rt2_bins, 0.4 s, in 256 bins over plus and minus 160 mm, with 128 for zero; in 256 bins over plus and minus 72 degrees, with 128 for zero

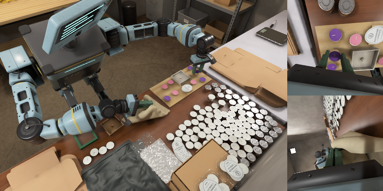R 568 176 107, 29 92 -25, -8 -24 -97, 3. L 505 597 45, -1 0 -100, -29 -96 1, 36. Base. Camera 988 -159 789, -53 38 -76, 60 80 -2

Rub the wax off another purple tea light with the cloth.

0 128 128 128 128 128 128 246 127 130 115 128 128 128 182 128 128 128
